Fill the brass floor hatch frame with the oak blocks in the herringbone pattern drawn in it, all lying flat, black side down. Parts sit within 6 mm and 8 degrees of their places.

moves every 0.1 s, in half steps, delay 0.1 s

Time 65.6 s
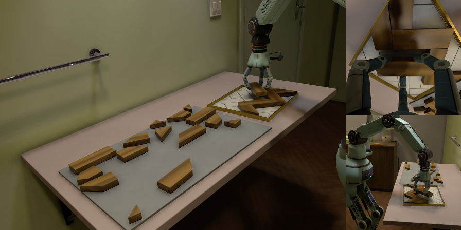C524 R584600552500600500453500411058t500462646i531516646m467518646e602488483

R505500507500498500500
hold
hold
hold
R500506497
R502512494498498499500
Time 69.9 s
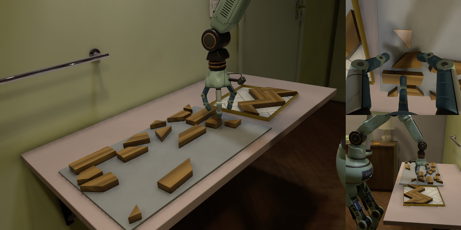C524 R532600493501600500408501462068t500458647i536521646m464521647e573470456

R487510484
hold
hold
hold
hold
R499510502
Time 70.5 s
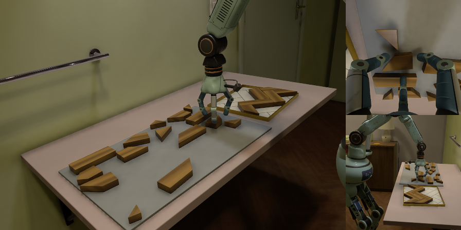C524 R529602489499600500406499466068t500458647i536521646m464521647e570471455

R499518502
R500522500
R501520498
R500516500
R500510500
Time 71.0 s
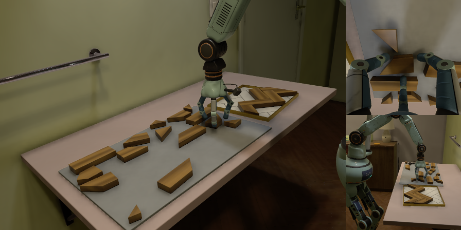C524 R529606489499600500406499466068t500458647i536521646m464521647e569474457

R500504500
hold
hold
Rt500506500i495497500m505497500
R500500500500502500500t500512500i490494500m511494500
Rt500512500i490494500m511494500
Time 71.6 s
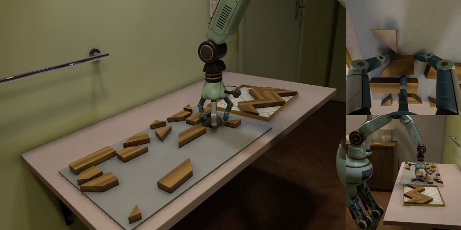C524 R529607489499600500406499466066t500459647i536521647m464520647e568475457

Rt500505500i496498500m504498500
Rt500503498i496498498m505497498
Rt500507497i491495497m510494496
R500500500t500510497i488493496m512492495
R500490500t500510497
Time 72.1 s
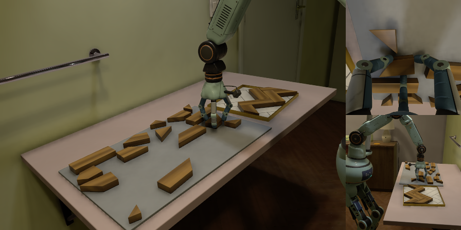C524 R529607489499600500406499467052t500466647i529517646m471517647e568475457

R500478500i489494496
R502466501500504500500
R502460504500508500500
R505464509500518500500
R508474515500528500500
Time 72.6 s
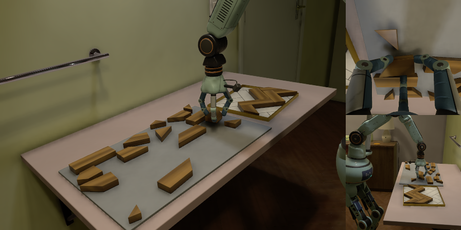C524 R529601489499600500405499469050t500467646i529517646m471517646e571470455

R512486523500540500500
R515494528500550500500
R517500533498560499500
R520502535498566499500i490494497m510491496
R520500535500568500500
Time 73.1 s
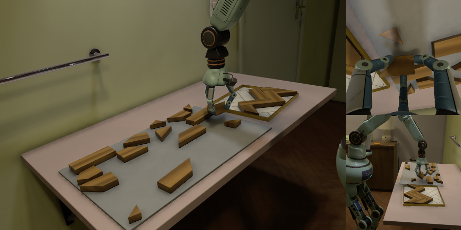C524 R533597496499600500400500509050t500467646i529517646m471517646e574469457

R520500535501568498500
R522500536501568498500
R522500536500568500500
R520500535502568501500
R520498538502568501500
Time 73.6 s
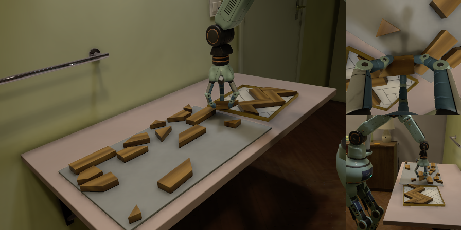C524 R538598506500600499426500567051t500467646i528517646m471516646e577471461

R520498535500566500500
R520500535500568500500
R520502535500568500500
R522502536502568501500
R522502536502568501500
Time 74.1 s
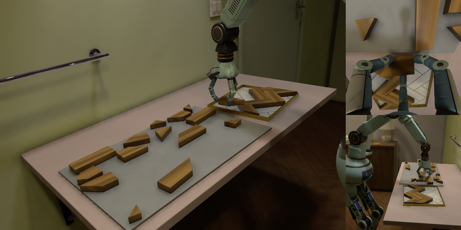C524 R544598516499600500481500598051t500467646i528517646m471516646e580474466

R520504535500568500500
R518508531500562500500
R515510528501552498500
R512508523501540498500
R510508516500530500500
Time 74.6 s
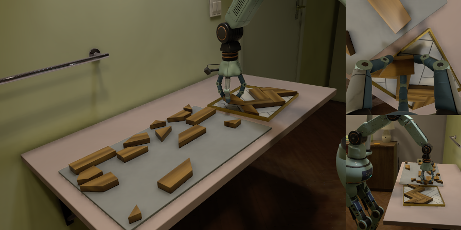C524 R549599525499600501538500592051t500467646i528517646m471516646e583478470

R506506508502520501500
R503504505502510501500
R500500503500504500500
hold
R500500500
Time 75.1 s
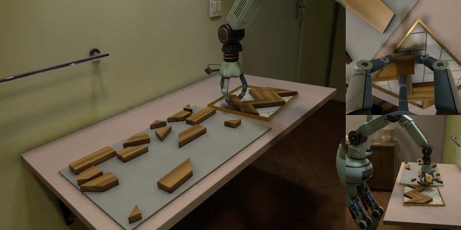C524 R550601527499600501554500584051t500467646i528517646m471516646e584480471

hold
R500502500
R497510500501500498500
R497518500501500496500
R497518497502500491500
R498514496506500487500
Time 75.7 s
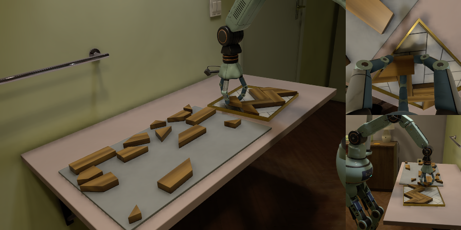C524 R550602527500600501554499584051t500467646i528517646m471516646e583481472

R497512495509500486500
R498510493507500488500
R501508493505500488500
R502504494505498491500
R503502497i491493497m510491496
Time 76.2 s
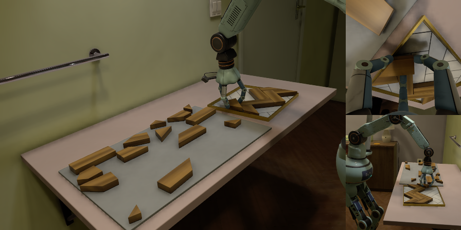C524 R550606526510599507553489584051t500467646i528517646m471516646e578483471

R503500497501500498500
hold
R498500499
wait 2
Rt500508498i493495498m507493497
Rt500503499i498498499m503498499
Rt500499500i501500500m499500500
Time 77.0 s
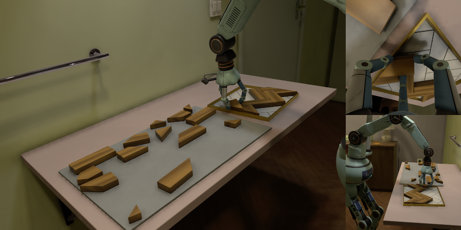C524 R550606525514599508552486584051t500466647i529516646m471516646e578483470

Rt500497500i503501500m498501500
R500490500t500497500i502501500m498501500
R501476498
R501450498
R500432500i501501500
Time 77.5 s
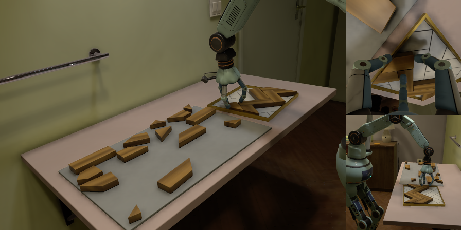C524 R550604525513599509552486584057t500463647i531518646m468518647e578481469

R500430500m499501500
R500442500
R500468500
R500490500
hold
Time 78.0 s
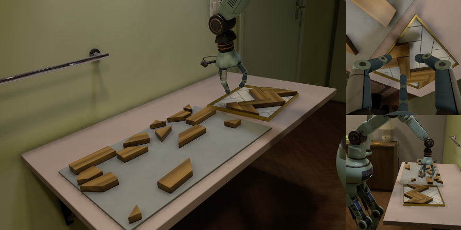C524 R550589525513599509552486584059t500463647i532519646m467519647e581472465

hold
hold
B500503500
B499507500
B499513500
B498518500
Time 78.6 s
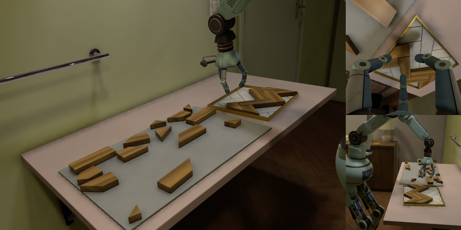C524 R549589525513599508552486584059t500463647i532519646m467519647e580472464

B498523500
B497527500
B497531500
B497533500
B497535500
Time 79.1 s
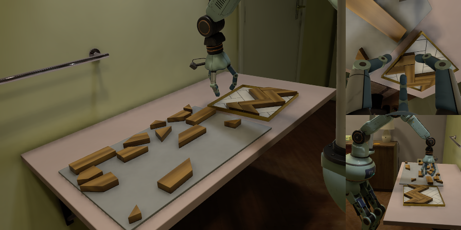C524 R538589518513599508552486584059t500463647i532519646m467519647e569472458

B497537500
B496537500
B496536500
B497535500
B497533500
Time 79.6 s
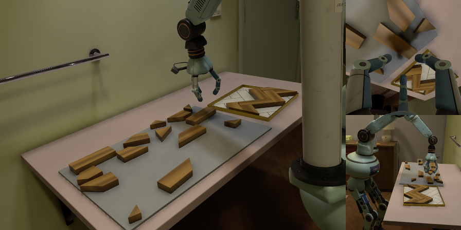C524 R521589509514599508552486584059t500463647i532519646m467519647e551472449

B497530500
B497527500
B498523500
B498518500
B499513500
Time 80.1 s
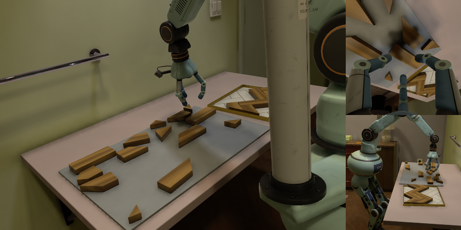C524 R507589501514599509552486584059t500463647i532519646m467519647e537472441

B499507500
hold
hold
hold
hold
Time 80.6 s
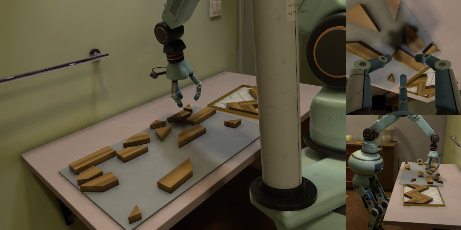C524 R504589500514599508552486584059t500463647i532519646m467519647e534472439

hold
R493500489500496500500t500491500i508504500m493504500
R484500476499490502500t500480500i518510500m483510500
R469500459499484502500t500479500i518511500m482511500
R458500441499476502500
